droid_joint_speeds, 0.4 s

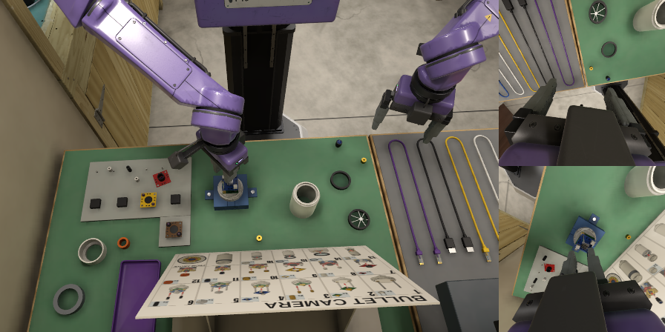R joints 126 24 44 103 -41 -69 -54, 486 -117 115, 0 -1 -100, 77 64 0, 23. L joints 145 52 35 118 -42 -84 48, 440 252 174, 0 0 -100, -39 -92 0, 94. Torso joints 765. Base. Camera 833 -86 796, -46 3 -89, 6 100 0

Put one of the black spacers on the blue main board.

[0.29, 0.09, -0.50, 0.38, -0.10, 0.46, 1.14, 0.75, 0.00, 0.00, 0.00, 0.00, 0.00, 0.00, 0.00, 0.00, 0.001, 0.000, 0.000, 0.000]
